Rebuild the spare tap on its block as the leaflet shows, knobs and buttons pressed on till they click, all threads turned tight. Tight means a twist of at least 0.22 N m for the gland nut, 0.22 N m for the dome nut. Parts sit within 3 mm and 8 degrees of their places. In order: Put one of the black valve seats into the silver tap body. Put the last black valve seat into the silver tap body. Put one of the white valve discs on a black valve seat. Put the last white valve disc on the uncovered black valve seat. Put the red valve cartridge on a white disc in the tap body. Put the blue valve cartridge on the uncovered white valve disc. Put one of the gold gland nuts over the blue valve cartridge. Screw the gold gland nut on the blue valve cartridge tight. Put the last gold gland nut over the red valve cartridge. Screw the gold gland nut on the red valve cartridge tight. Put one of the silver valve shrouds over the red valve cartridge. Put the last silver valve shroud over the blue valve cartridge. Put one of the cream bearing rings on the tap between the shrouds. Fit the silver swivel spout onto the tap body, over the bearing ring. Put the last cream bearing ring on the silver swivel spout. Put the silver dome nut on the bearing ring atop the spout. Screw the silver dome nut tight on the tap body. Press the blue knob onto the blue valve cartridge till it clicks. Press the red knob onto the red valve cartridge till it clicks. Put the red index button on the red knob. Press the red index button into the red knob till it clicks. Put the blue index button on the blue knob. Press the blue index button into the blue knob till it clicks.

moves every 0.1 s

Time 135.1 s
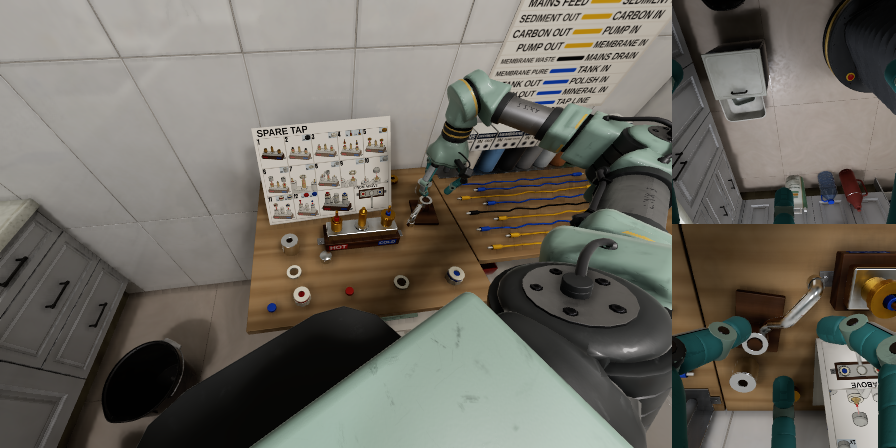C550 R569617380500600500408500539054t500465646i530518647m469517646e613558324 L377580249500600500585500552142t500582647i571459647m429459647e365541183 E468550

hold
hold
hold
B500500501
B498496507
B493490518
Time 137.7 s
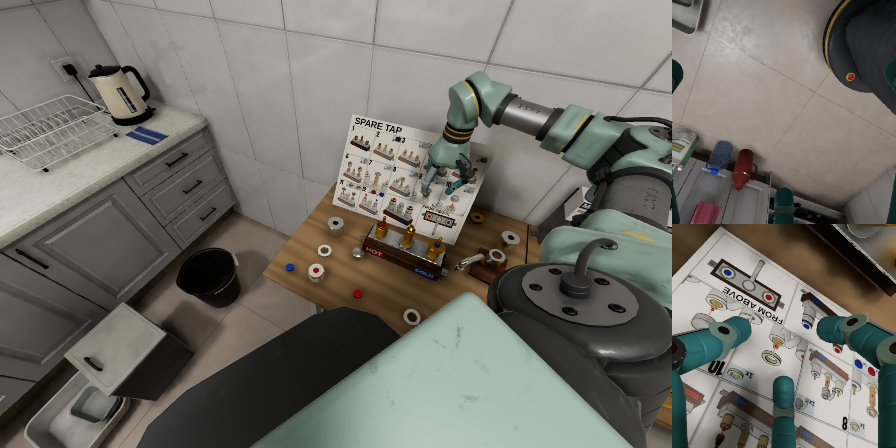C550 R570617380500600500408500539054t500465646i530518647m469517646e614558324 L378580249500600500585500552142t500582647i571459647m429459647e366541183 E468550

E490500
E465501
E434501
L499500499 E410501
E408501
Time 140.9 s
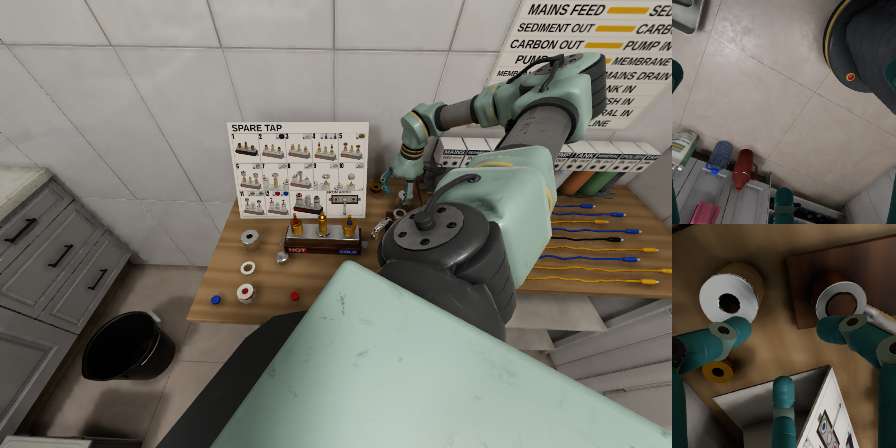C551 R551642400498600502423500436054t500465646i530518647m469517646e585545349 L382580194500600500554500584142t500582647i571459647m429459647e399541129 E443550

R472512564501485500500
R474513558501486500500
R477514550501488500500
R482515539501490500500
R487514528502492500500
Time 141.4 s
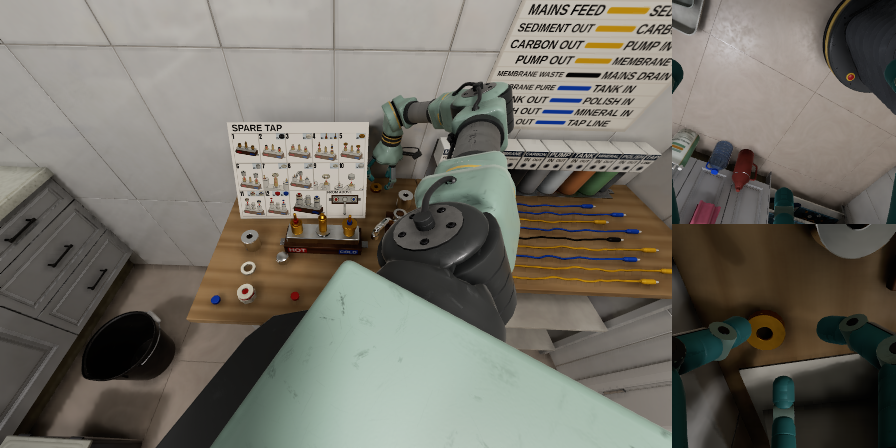C551 R542648422498600501436500423054t500465646i530518647m469517646e567559361 L382580194500600500554500584142t500582647i571459647m429459647e399541128 E443550

R493510516
hold
hold
hold
hold
hold
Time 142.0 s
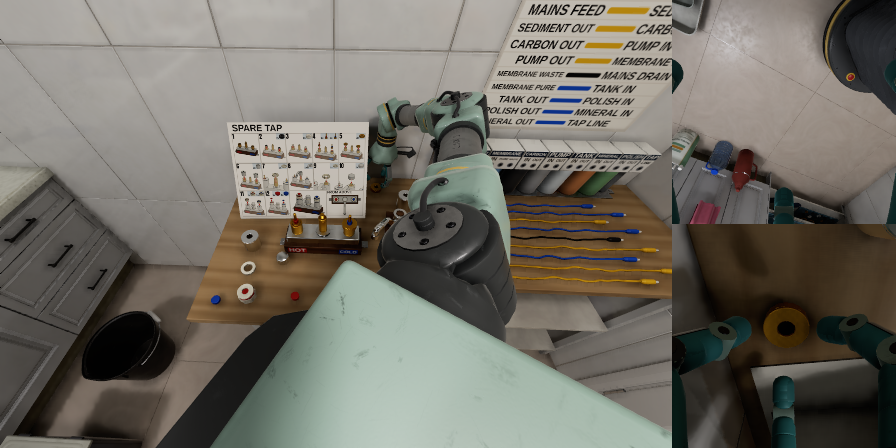C550 R540651426498600503440501420054t500465646i530518647m469517646e561563363 L382580194500600500554500584142t500582647i571459647m429459647e399541128 E443550

R500506499
R500513498
R500520498
R500522499
R500521499
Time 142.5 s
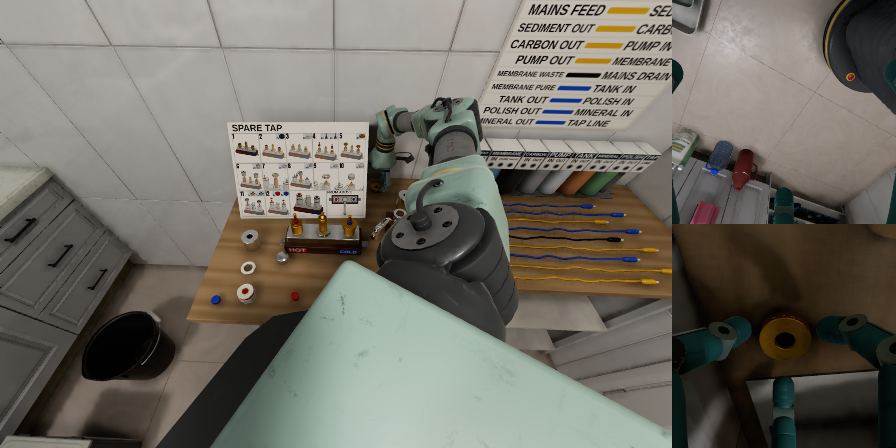C551 R540657426498600503440501420054t500465646i530518647m469517646e559566363 L382580194500600500554500584142t500582647i571459647m429459647e399541128 E443550

R501517499500500500500
hold
hold
hold
R500500499t500504500i496497500m504498500
Rt500505500
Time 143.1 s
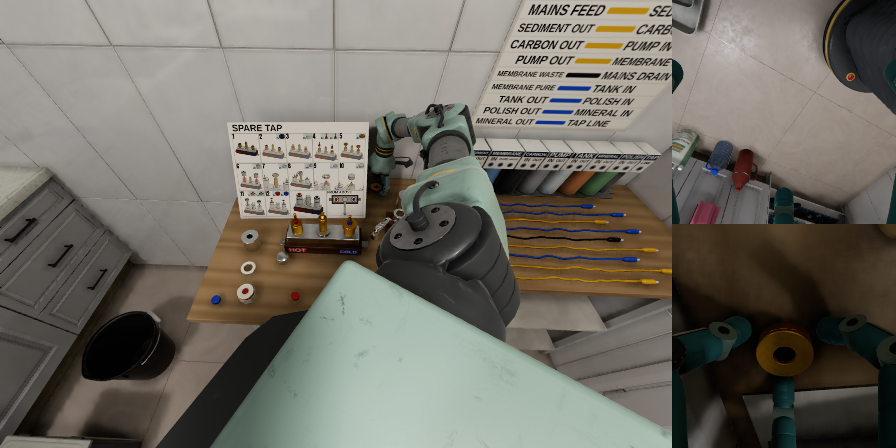C550 R540660426498600503440501420053t500466646i530517647m470517646e557569364 L382580194500600500554500584142t500582647i571459647m429459647e400541129 E443550

Ri496497500m504498500
Rt500505500i496497500m504498500
Rt500505500i496497500m504498500
Ri496498500m504498500
Rt500505500i496498500m504498500
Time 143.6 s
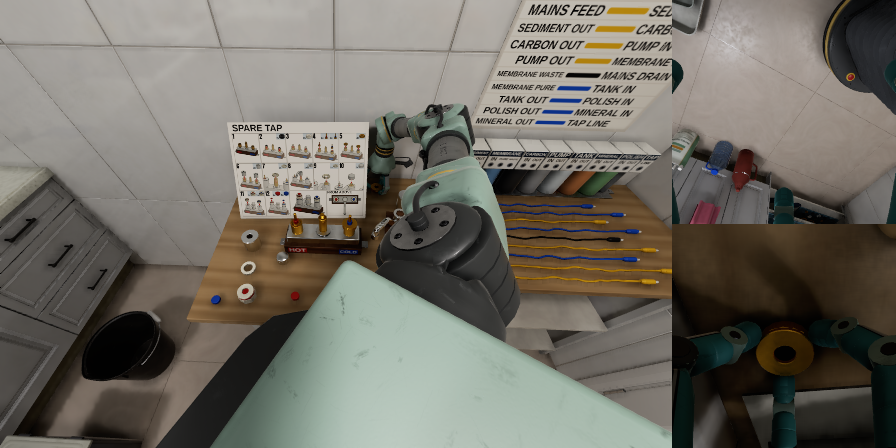C550 R540660426498600502440501420039t500474647i525514647m476514647e557569364 L382580194500600500554500584142t500582647i571459647m429459647e399541129 E443550

Rt500499500i496498500m499500500
Rt500502499i496498499m504498499
Rt500507497i490495496m510494496
Rt500513495i485492493m517491493
Rt500513495i484491493m517490492
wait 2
R501490499500493500500t500510496i487493494m514492494
R503479498500484500500t500508497i489494496m511494496
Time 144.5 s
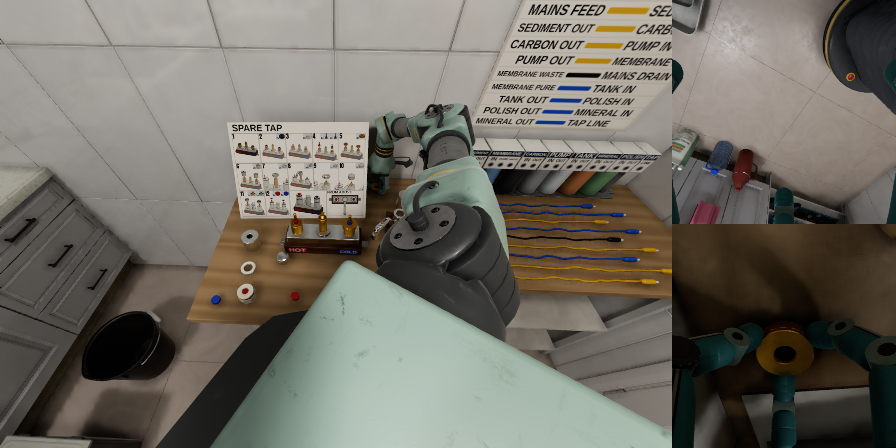C551 R540660426498600502442501419036t500475646i523513646m477513646e557569364 L382580194500600500554500584142t500582647i571459647m429459647e399541128 E443550

R508464496500469500500
R513453492500456500500
R516445484500445501500
R516444475500439501500t500510497i487493495m513493495
R513449463500435501500t500511496i486492494m515492493
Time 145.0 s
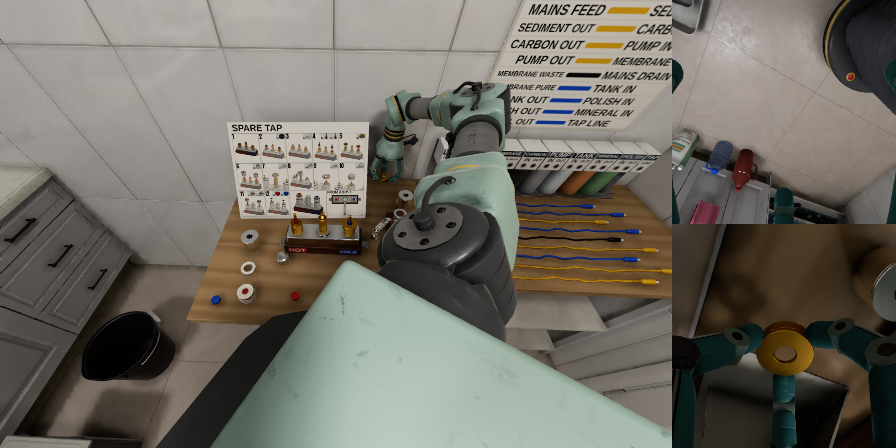C551 R544642422496600501500501400036t500475646i523513646m477513646e568559361 L382580193500600500554500584142t500582647i571459647m429459647e399541128 E443550

R508457453500434500500t500512495i484491493m517491492e546468474
R502468444500433500500e544473472
R495478439500434500500m516491493
R485484438500434500500
R476487440499434500500
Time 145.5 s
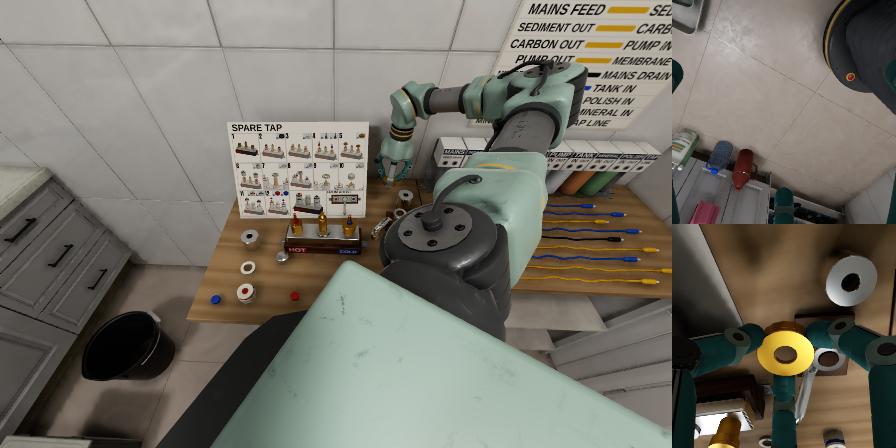C550 R543632401497600499577501436036t500476646i523513646m477513646e584547351 L382579194500600500554500584142t500582647i571459647m429459647e399541129 E443550

R465488445499433500500
R457488451499433500500
R450488458499434501500
R447488462499434500500
R444488467500434500500
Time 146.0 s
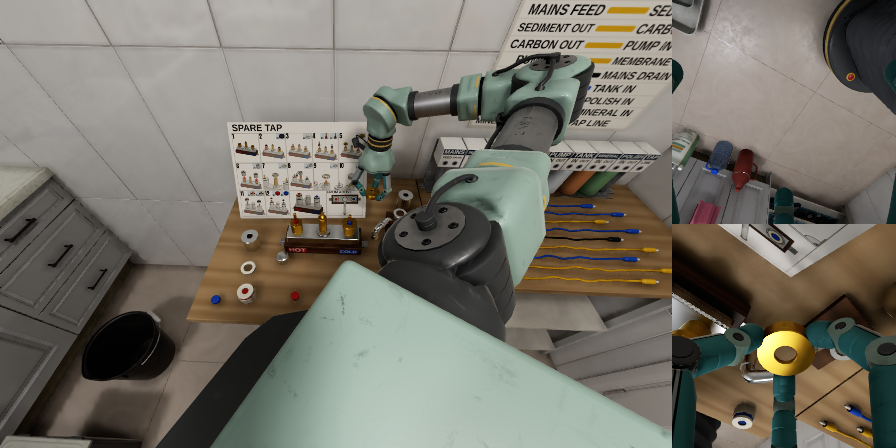C550 R526628384500600497598501518036t500476646i523513646m477513646e584545350 L382580194500600500554500584142t500582647i571459647m429459647e399541129 E443550

R442488470500434500500
R440488474500434501500i483492493
R439489476499434500500
R438489478500434500500
R437490478500433500500
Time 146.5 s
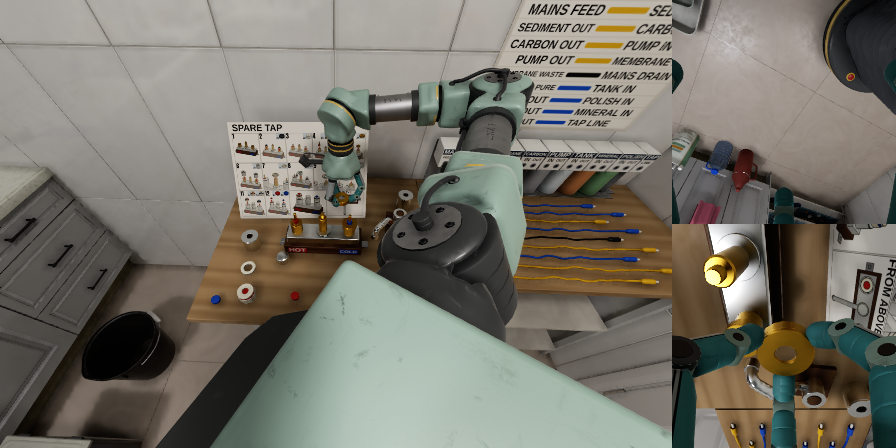C550 R503624375503600498549500587035t500476646i523513646m477513646e571553359 L382580194500600500554500584142t500582647i571459647m429459647e399541129 E443550

R437491478500433501500e446527523
R438492478500434501500e441521521
R442494479500438500500e443516518
R447496481500444500500
R458500485500454500500
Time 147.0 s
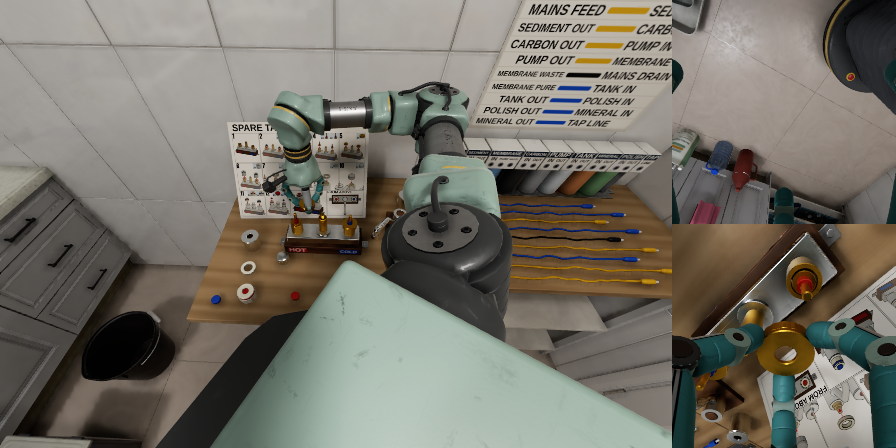C550 R481622367503600500470501595036t500476646i523513646m477513646e551562367 L382580194500600500554500584142t500582647i571459647m429459647e400541129 E443550

R469504489500464500500
R482505493500477500500
R491503496
R497500498500495501500
hold
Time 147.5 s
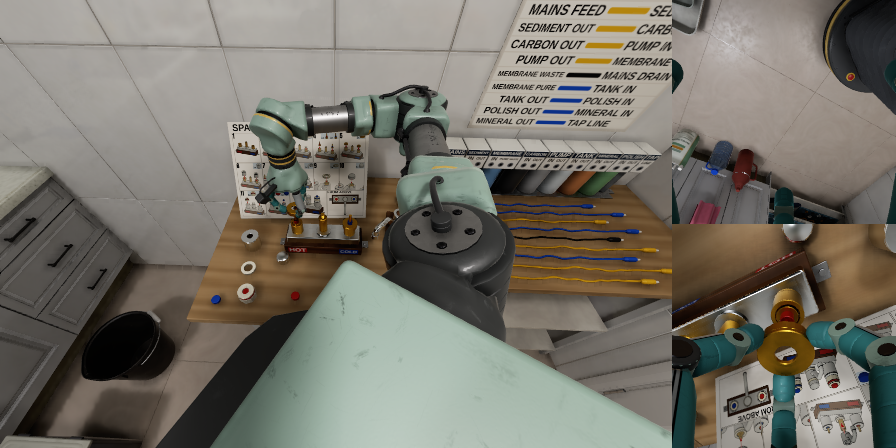C550 R474624365503600501446501584036t500476646i523513646m477513646e543564368 L382580193500600500554500584142t500582647i571459647m429459647e400541128 E443550

hold
hold
R501502500
R501505500
R501510500
R501513499
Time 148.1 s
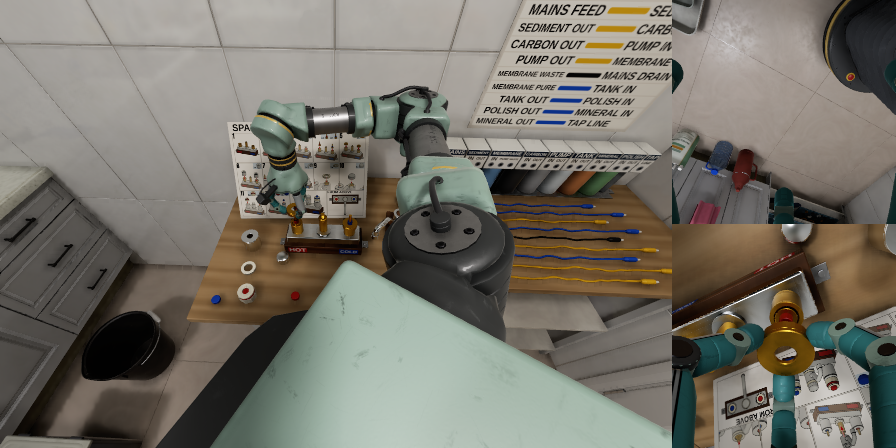C550 R474625365503600501446501584036t500476646i523513646m477513646e543564368 L382580194500600500554500584142t500582647i571459647m429459647e400541129 E443550

R501516499
R501517499
R501517499
R501516499
R501513499
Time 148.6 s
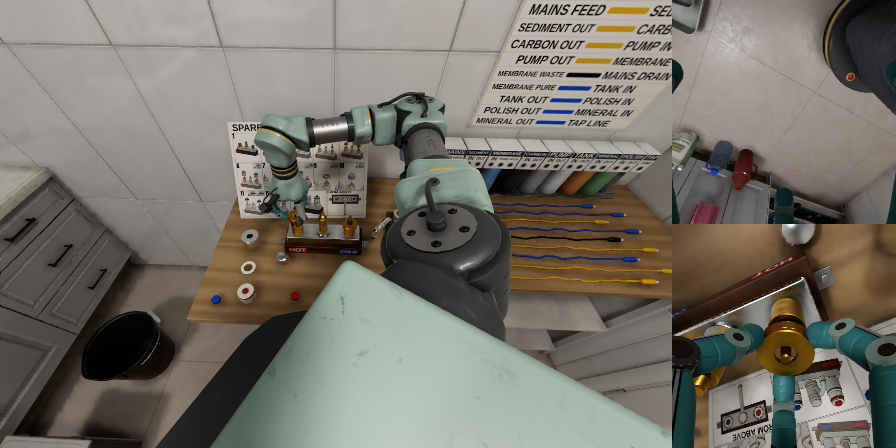C550 R474632365503600501446501584036t500476646i523513646m477513646e543567368 L382580194500600500554500584142t500582647i571459647m429459647e400541129 E443550

R501510500
R501507500
R501506500
R501506499
R501506499
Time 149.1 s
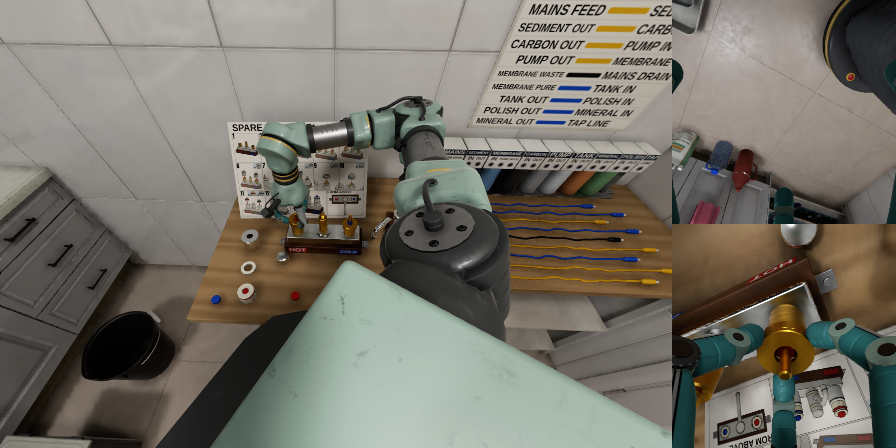C550 R474635365503600501446501584036t500476646i523513646m477513646e543568368 L382580194500600500554500584142t500582647i571459647m429459647e400541129 E443550

R501504499
hold
hold
hold
R501493499t500511496m518492492
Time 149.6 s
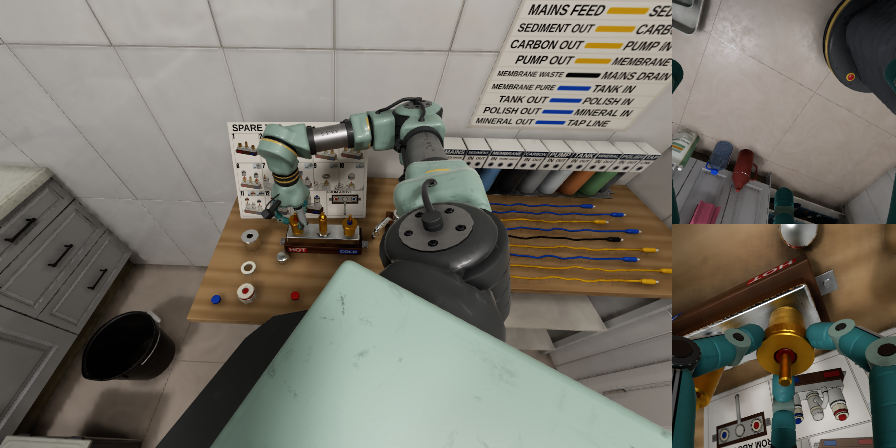C550 R474636365502600501446500584035t500476646i523513646m476513646e543569368 L382580194500600500554500584142t500582647i571459647m429459647e400541129 E443550

R501484499
R501476499
R501471500
R501469499
R501470499
